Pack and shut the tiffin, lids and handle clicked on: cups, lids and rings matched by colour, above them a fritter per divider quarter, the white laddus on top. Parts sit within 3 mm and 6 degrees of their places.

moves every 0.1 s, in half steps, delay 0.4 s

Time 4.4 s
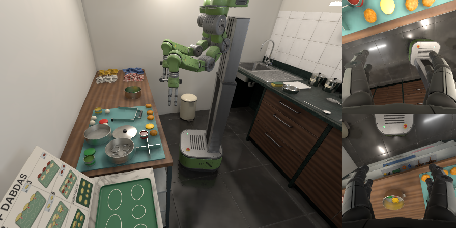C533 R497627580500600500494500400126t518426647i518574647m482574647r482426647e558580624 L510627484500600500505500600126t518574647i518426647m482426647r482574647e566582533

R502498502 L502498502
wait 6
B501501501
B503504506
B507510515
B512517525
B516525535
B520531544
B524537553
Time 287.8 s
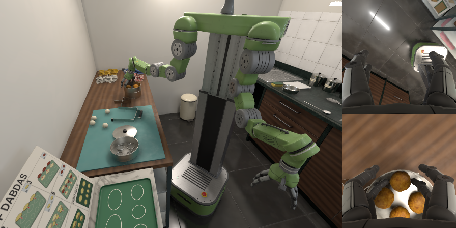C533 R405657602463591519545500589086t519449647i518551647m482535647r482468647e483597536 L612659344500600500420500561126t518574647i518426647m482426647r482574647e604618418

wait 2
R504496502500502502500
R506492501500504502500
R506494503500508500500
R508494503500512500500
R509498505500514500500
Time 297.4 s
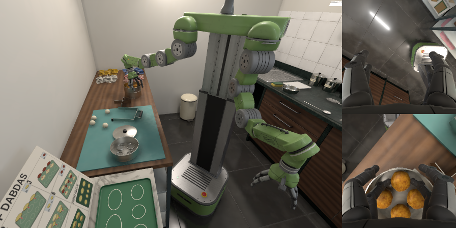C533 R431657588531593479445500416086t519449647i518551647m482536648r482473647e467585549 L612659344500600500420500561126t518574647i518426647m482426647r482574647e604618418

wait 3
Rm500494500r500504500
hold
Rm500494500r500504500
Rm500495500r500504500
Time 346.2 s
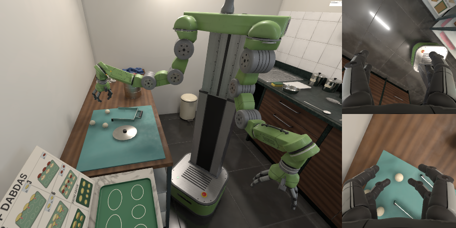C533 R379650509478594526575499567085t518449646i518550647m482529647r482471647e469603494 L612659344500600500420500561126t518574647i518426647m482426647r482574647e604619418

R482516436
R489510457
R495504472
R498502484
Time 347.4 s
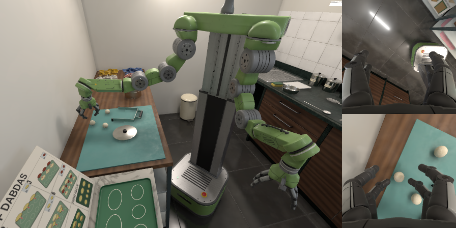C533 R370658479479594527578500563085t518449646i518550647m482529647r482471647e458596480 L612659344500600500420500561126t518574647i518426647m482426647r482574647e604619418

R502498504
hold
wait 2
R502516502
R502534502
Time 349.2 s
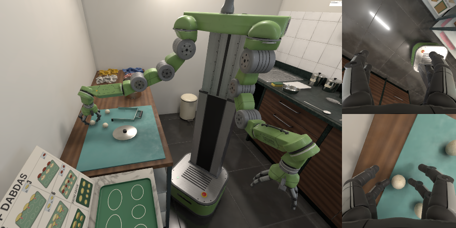C533 R370670480479594527578500563085t518449646i518550647m482528647r482471647e458598480 L612659344500600500420500561126t518574647i518426647m482426647r482574647e604619418

Rm500498500r500502500
Rr500502500
Rm500498500r500502500
Rm500498500r500502500
Rm500498500r500502500
Rm500498500r500502500
Rm500498500r500503500
hold
Rm500498501r500502501
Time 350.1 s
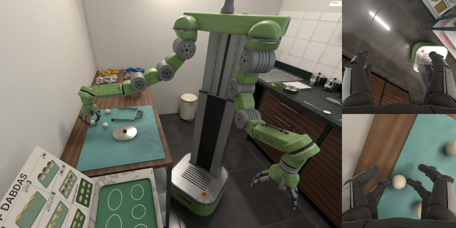C533 R370670480479594527578500563085t518449646i518550647m482525647r482475647e458598480 L612659344500600500420500561126t518574647i518426647m482426647r482574647e604619418

R502494502
R505476505500502500500r500502500
R508454513500506500500r500503500
R516436536500512500500r500502500
R530432563500516500500
R541440588500522500500
R547452605500526500500
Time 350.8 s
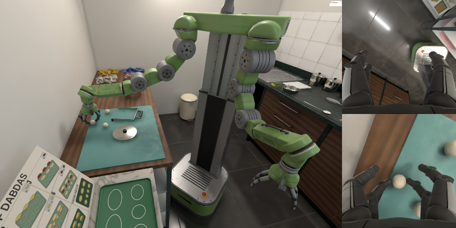C533 R370666481479594527579500561085t518449646i518550647m482523648r482477648e459598481 L612659344500600500420500561126t518574647i518426647m482426647r482574647e604619418

R548460613500528498500
R550464615500530498500
R550464615502532498500
R552464615502534498500
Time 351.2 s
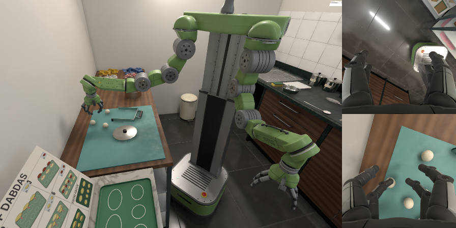C533 R377655494482594529586501552085t518449646i518550647m482523648r482478648e465601488 L612659344500600500420500561126t518574647i518426647m482426647r482574647e604619418

R552462615502536498500
R552462617502536500500
R550462615502536500500
R552462615500538498500
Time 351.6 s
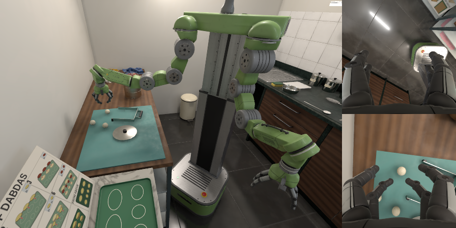C533 R388646521490594532596501529085t518449646i518550647m482523648r482478648e470602498 L612659344500600500420500561126t518574647i518426647m482426647r482574647e604619418

R552464613500538498500
R552464613502536498500
R550462613502534500500
R552462611502534500500
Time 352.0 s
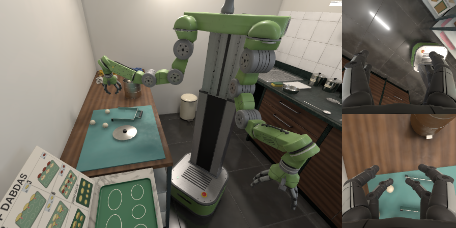C533 R399638545498594534600501503085t518449646i518550647m482523648r482478648e472599507 L612659344500600500420500561126t518574647i518426647m482426647r482574647e604619418

R552462611500534500500
R552462611500532500500
R550462611502530500500
R549466607502528500500
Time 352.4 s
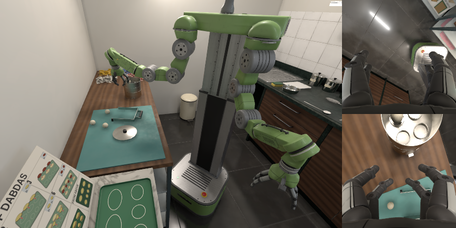C533 R408632566506594533598500481085t518449646i518550647m482523648r482478648e472594518 L612659344500600500420500561126t518574647i518426647m482426647r482574647e604619417

R546474601500524500500
R543488589500520500500
R532508567502516500500
R521524544502510500500
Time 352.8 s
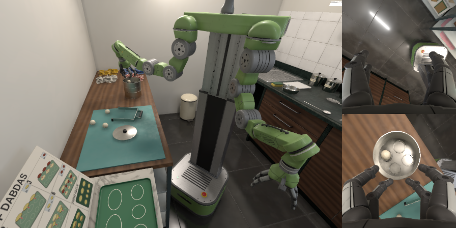C533 R419624589514594531591500458085t518449646i518550647m482523648r482478648e472586531 L612659344500600500420500561126t518574647i518426647m482426647r482574647e604619417

R513526523502506500500
R507522507502504502500
R502514502
R502510500500502500500
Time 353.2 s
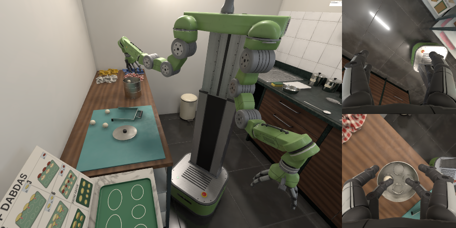C533 R426624606519594528584499446085t518449646i518550647m482523648r482478648e472584540 L612659345500600500420500561126t518574647i518426647m482426647r482574647e604619417

R502504500
R502504500
hold
hold
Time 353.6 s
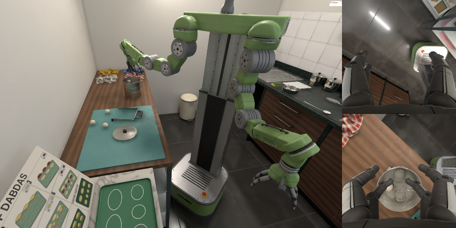C533 R427628608519594528583500444085t518449646i518550647m482523648r482478648e472585541 L612659344500600500420500561126t518574647i518426647m482426647r482574647e604619417

hold
hold
hold
R502498498
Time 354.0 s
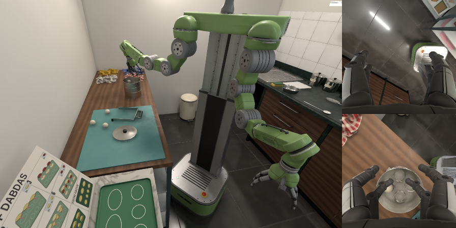C533 R427629608519594528582500443085t518449646i518550647m482523648r482478648e472586541 L612659344500600500420500561126t518574647i518426647m482426647r482574647e604619417

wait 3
R496484484500496500500t500506500i500494500m500522499r500477499
R490472467500492500500t500501500i500499500m500527499r500472499
R476480438500486500500t500499500i500501500
R465500414500480500500m500512499r500487499
R455516395500474500500m500505499r500495499
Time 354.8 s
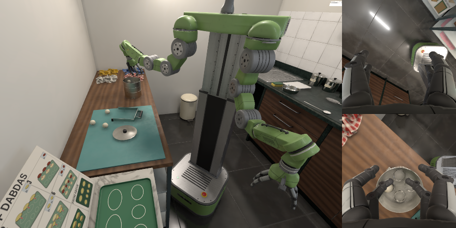C533 R427628607519594528583500444083t518450646i518549647m482527648r482474648e472586540 L612659344500600500420500561126t518574647i518426647m482426647r482574647e604619417

R452526389500470500500
R452530389500466500500
R454532389498464500500
R454530389498462500500
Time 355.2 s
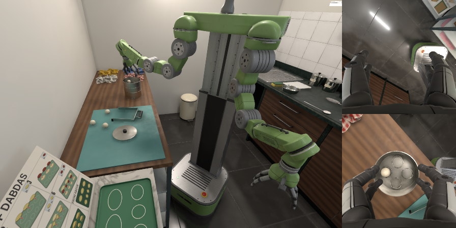C533 R420627590515594531590500456084t518450646i518550647m482549647r482450647e472589529 L612659344500600500420500561126t518574647i518426647m482426647r482574647e604619417

R452530387498460500500
R450530387500460500500
R452530389500460500500
R452530387498458500500
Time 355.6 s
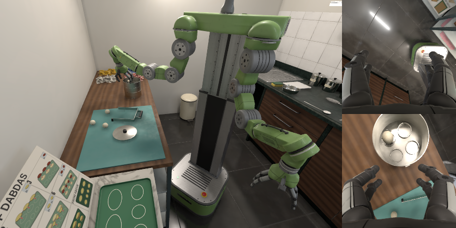C533 R407635563505594534599500485085t518450646i518550647m482550647r482450647e473597516 L612659344500600500420500561126t518574647i518426647m482426647r482574647e604619417

R452530389498458500500
R452530387498460500500
R452530387498460502500
R452530385498460502500
